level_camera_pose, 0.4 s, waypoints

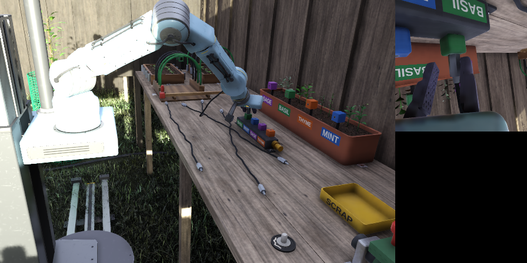R 200 371 1167, 36 70 61, -88 4 47, 29. Base. Camera 448, 1 37 93, 100 -3 0
R550593542536570561412504547029 B500500500

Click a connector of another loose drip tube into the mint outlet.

R548582524537580547410519539029
